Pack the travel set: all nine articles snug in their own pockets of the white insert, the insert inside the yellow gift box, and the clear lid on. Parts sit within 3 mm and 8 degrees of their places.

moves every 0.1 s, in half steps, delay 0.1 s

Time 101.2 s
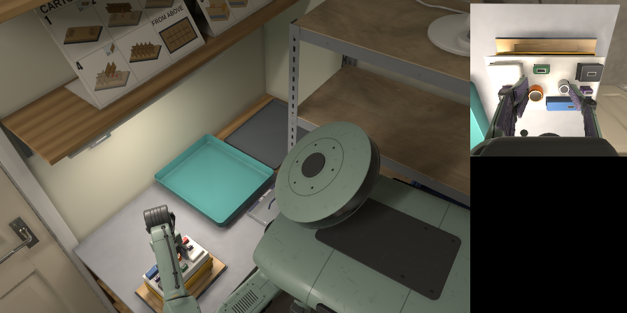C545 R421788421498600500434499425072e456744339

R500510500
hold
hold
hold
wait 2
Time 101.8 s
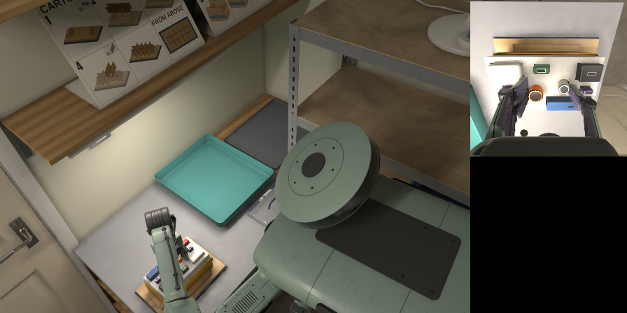C545 R421790421498600500434499425072e456746339

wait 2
R500500500
R500512500
R500528500e502508496
R500536500
R500534500
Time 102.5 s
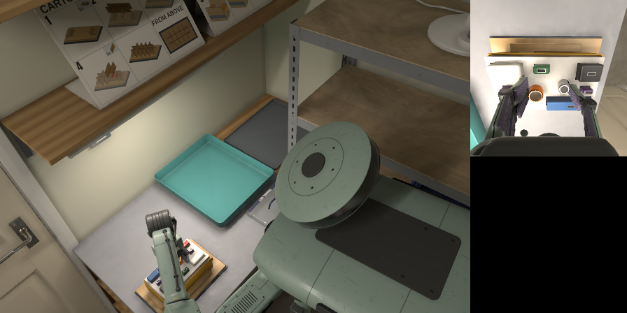C545 R421795421498600500434499425072e456747339

R500530500
R502526501
R502522501
R500518500
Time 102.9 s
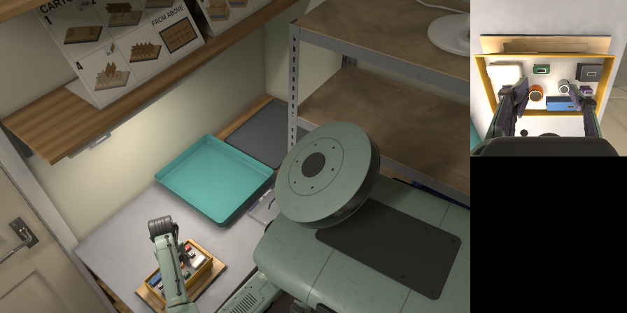C545 R421801421498600500434499425072e456751338

R500512500
hold
hold
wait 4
R500510500501500498510
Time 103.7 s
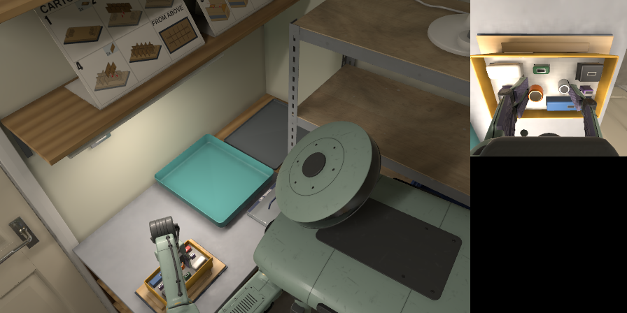C545 R421802421497600500434498425072e456752338

hold
hold
hold
R501496498
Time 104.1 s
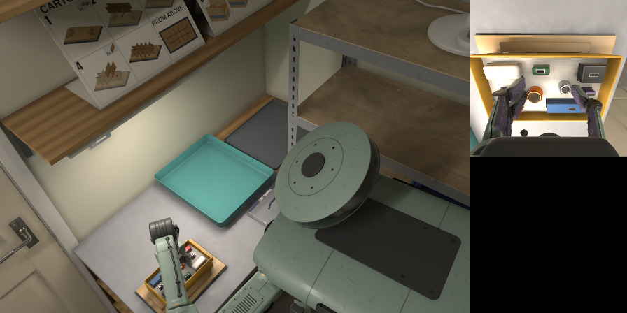C545 R421804421498600500434499425082e456753338

R500486500e502486501
R500472500e501480503
R500460500e501478503
R504454502500500500460e500476504
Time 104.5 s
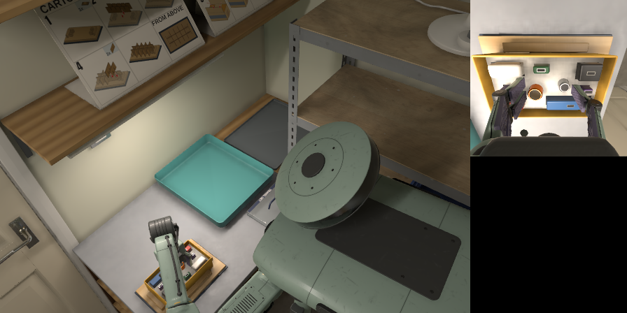C545 R421800421498600500434499425082e456751338

R515460511500492500460e498470510
R529472527500484500460
R551480546500474500460
R568486558500466500461e478460532
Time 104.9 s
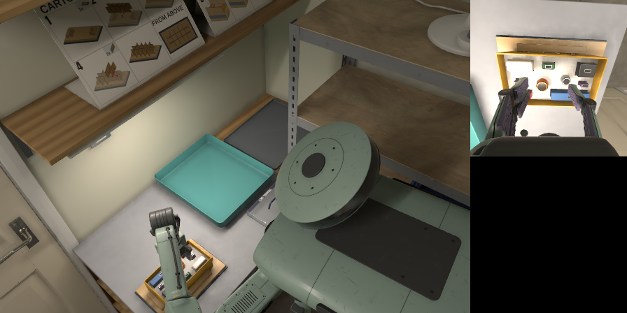C545 R424792424498600500438499421067e456745340

R576490564501462498500e475454539
R579492568501460498500e472452546
R580496571501460498500e470448554
R580500569501460498500e459470563
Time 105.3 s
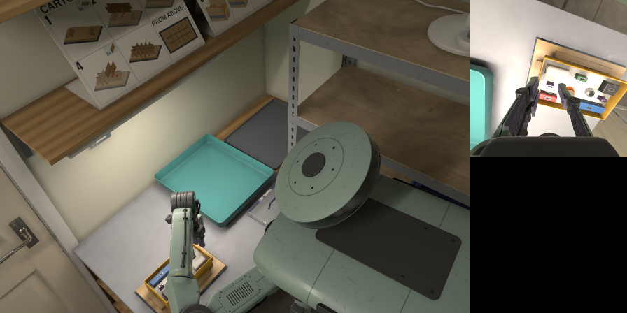C545 R439790437498600500462499408031e450736348

R579502568504460497500e453488571
R578504570504460497500e447496579
R580506571501460498500e445496593
R580508571501460498500e445506607
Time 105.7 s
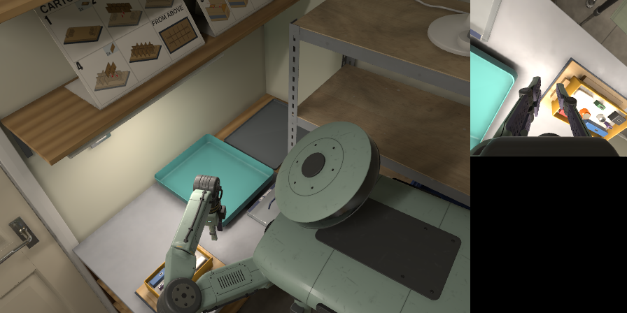C545 R456790452498600500490500400028e441730363

R580510569501458498500e449512613
R580510569503458499500e458510622
R581512571503458499500e467510631
R578512570501460498500e482502628
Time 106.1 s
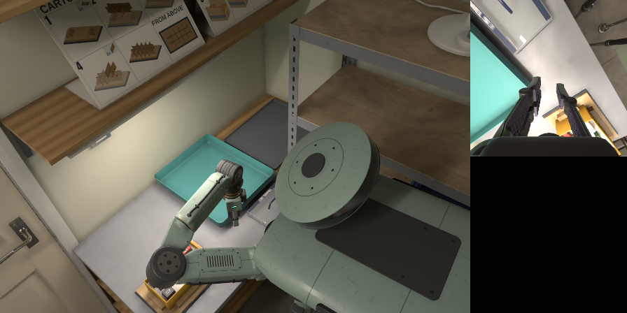C545 R473792467498600500520500402028e430731388

R580512571501458498500e489508632
R579512568501460498500e501504624
R582512570503460499500e511514631
R579512568503460499500e523506621
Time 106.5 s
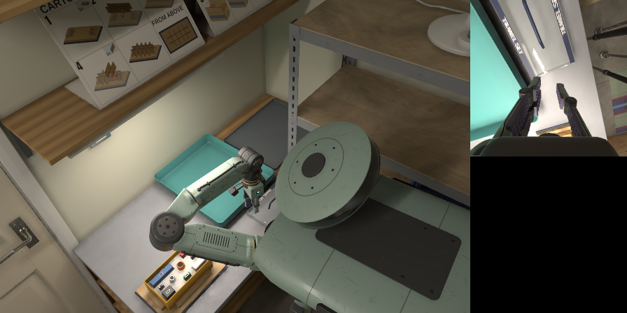C545 R490794482499600500548500412028e428731417

R572512563501462498500e528504606
R560510555501466498500e525518592
R545510541503476499500e519522567
R531510528503484499500
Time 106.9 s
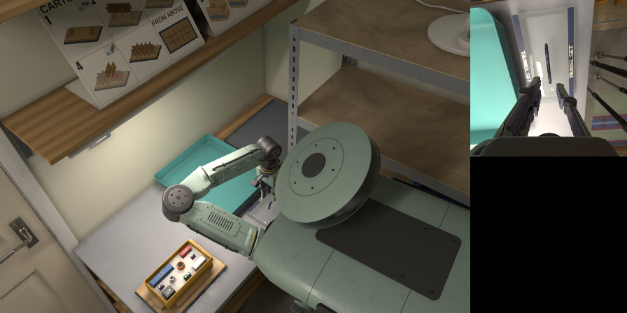C545 R506797495500600499570500429028e434734441

R516508514
R506504505501496498500
R502504501
R500504500
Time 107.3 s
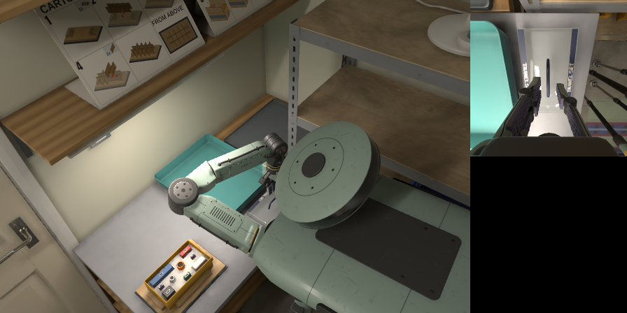C545 R510799499500600500575500434028e436735447

hold
hold
hold
R499510502
R499520502
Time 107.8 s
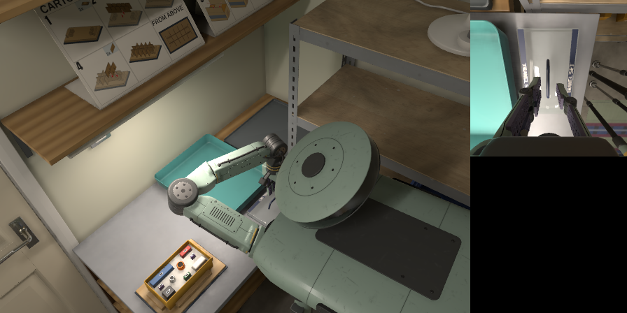C545 R510799499501600500576500434028e436735447

R500528500
R500528500
R498522499
R500516500500500500472
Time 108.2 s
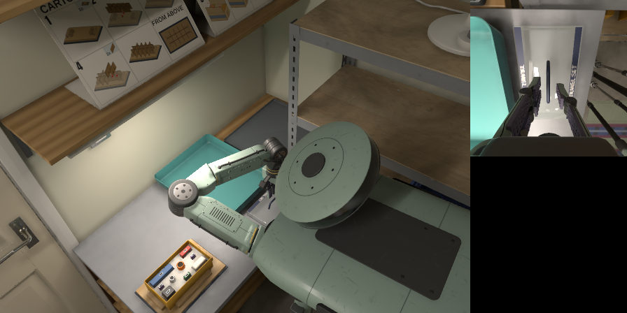C545 R510804499500600500575500434028e435738448

R500510500
hold
R500502500
hold
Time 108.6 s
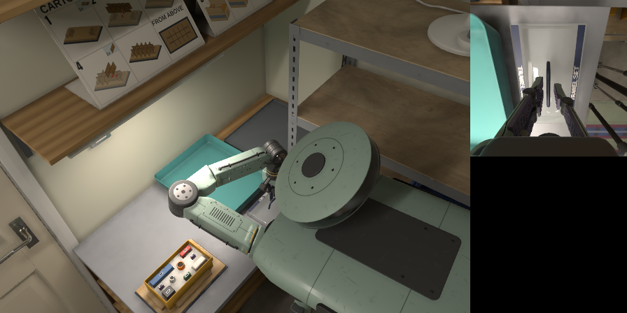C545 R510807499500600500575500434015e435739448

hold
hold
hold
R500490500
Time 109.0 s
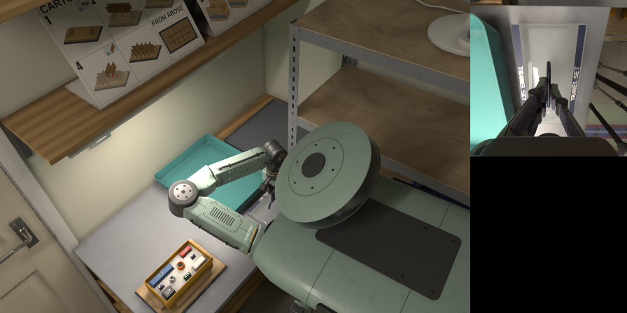C545 R510807499500600500575500434006e435739448

R500478500e504480495
R500456500
R500436500
R498422499
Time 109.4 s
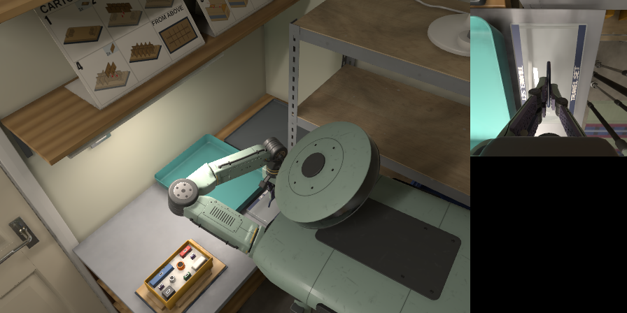C545 R510802499500600500575500434006e436736447

R496418498
R485440489
R471466473e486486458
R448480456e471498429
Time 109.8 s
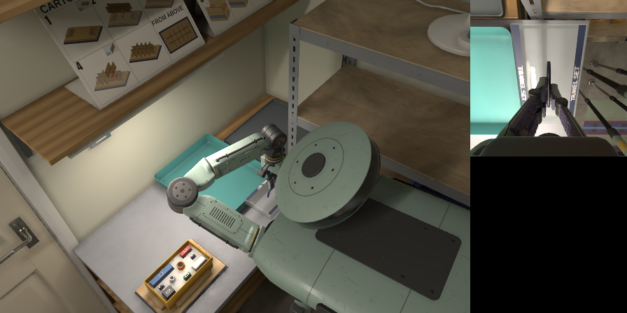C545 R509787498500600501575500434006e436731444

R432482442e465510410
R424484436500502500500e464522399
R421486432e469526392
R421490432e478530392
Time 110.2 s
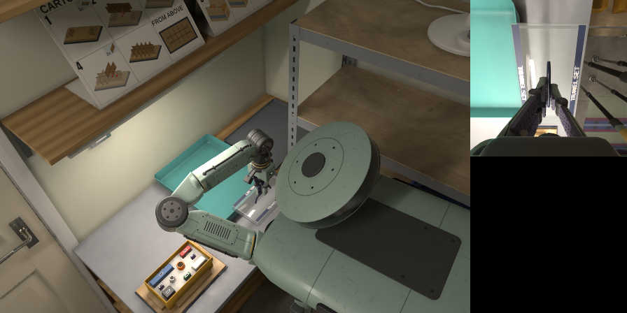C545 R495782487501600501575500434006e429733425

R421492434e488526390
R421494432e502504377
R420494431e511502373
R421496432e525494372
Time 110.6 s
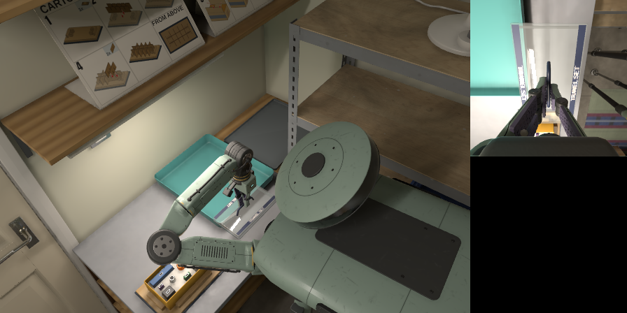C545 R479781472501600501575500434006e426738400

R421498432e531500378
R420498431e542494383
R421498432e545500395
R421498432e553494401
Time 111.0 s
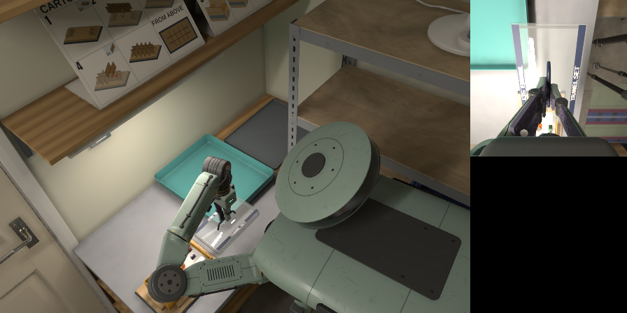C545 R462780458501600501575500434006e433738374

R420500431e554498413
R421500432e559488422
R421500434e550498435
R421502434e551494444
